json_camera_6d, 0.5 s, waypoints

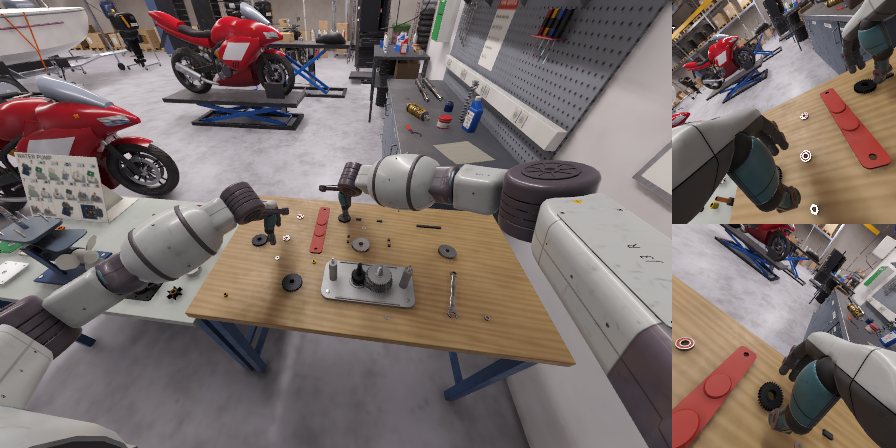R 41 -61 933, 1 72 70, 5 -69 72, 60, tips 21 18 153, 33 99 155, 9 98 154. L -222 25 799, 0 72 70, 11 69 -71, 67, tips 22 -15 153, 33 -102 155, 9 -102 154. Base. Camera 670, 0 -72 -70
{"right": {"position": [0.041, -0.061, 0.933], "rotation": [-0.999, -0.025, 0.043, 0.049, -0.695, 0.718], "gripper": 0.060, "thumb": [0.021, 0.018, 0.153], "index": [0.033, 0.099, 0.155], "middle": [0.009, 0.098, 0.154]}, "left": {"position": [-0.222, 0.025, 0.799], "rotation": [0.994, -0.078, 0.074, 0.107, 0.692, -0.714], "gripper": 0.067, "thumb": [0.022, -0.015, 0.153], "index": [0.033, -0.102, 0.155], "middle": [0.009, -0.102, 0.154]}, "base": [0.000, 0.000, 0.000]}

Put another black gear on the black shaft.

{"right": {"position": [0.037, -0.056, 0.943], "rotation": [-0.999, -0.027, 0.044, 0.050, -0.701, 0.711], "gripper": 0.059, "thumb": [0.021, 0.018, 0.153], "index": [0.033, 0.098, 0.155], "middle": [0.009, 0.098, 0.154]}, "left": {"position": [-0.298, 0.031, 0.851], "rotation": [0.987, -0.117, 0.112, 0.162, 0.695, -0.701], "gripper": 0.067, "thumb": [0.022, -0.014, 0.153], "index": [0.033, -0.102, 0.155], "middle": [0.009, -0.102, 0.154]}, "base": [0.000, 0.000, 0.000]}
